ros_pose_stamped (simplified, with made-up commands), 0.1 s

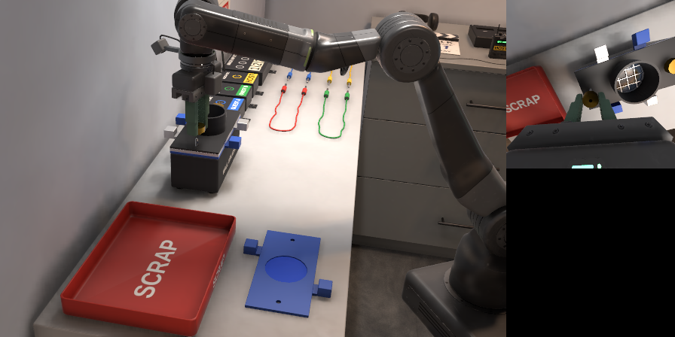R 335 566 994, 0 0 -100, 71 -71 0, 29. Base. Camera -682 848 1483, 81 -32 -48, -35 -94 5
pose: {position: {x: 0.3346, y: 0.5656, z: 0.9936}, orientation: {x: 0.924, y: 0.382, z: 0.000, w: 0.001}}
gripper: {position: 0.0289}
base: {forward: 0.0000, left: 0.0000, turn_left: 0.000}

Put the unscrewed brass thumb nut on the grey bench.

pose: {position: {x: 0.3236, y: 0.5563, z: 1.0047}, orientation: {x: 0.953, y: 0.304, z: -0.001, w: 0.002}}
gripper: {position: 0.0003}
base: {forward: -0.0002, left: -0.0001, turn_left: 0.000}
